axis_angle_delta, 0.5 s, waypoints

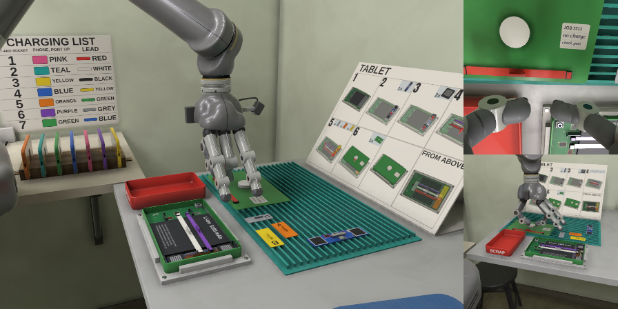R 527 -176 857, -1 -4 -100, -19 -98 4, 19, tips 0 -23 158, 30 121 160, 0 20 161, -30 120 161. Camera 146 -830 1152, 51 81 -31, 85 -53 0

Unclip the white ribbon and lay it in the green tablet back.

position: -12.4 -10.7 0.6; rotation: 0.92 -0.07 0.38 2.6; gripper: 2.0; thumb: 0.0 0.0 0.0; index: 0.0 0.2 -0.2; middle: 0.0 0.0 0.0; ring: 0.0 0.4 -0.4
